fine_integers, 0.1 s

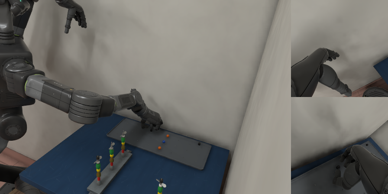R 552 -385 18, 7 16 -99, 92 -40 0, 13, tips 17 27 107, 18 67 108, 6 43 74, -9 40 66, -21 39 59. L 300 -96 468, 1 10 -99, -85 -52 -6, 96, tips 15 12 123, 21 -106 124, 4 -106 125, -13 -107 122, -28 -104 102. Base. Camera -31 -1172 693, 50 74 -45, 84 -54 6
55195,-38462,1813,-25420,-16698,-2190,1345,1729,2682,10662,1769,6708,10827,650,4347,7395,-949,3977,6603,-2150,3926,5923,29953,-9581,46837,-26601,14852,671,9600,1502,1199,12308,2110,-10566,12424,397,-10620,12530,-1254,-10691,12154,-2814,-10437,10222,0,0,0

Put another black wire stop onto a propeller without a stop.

55321,-38793,1059,-25418,-16699,-2182,801,1729,2980,10564,1769,6361,10679,651,4348,7356,-949,4028,6510,-2137,3925,5926,29964,-9589,46833,-26601,14853,672,9600,1501,1195,12310,2112,-10563,12425,397,-10616,12531,-1257,-10692,12153,-2816,-10434,10224,5,1,2
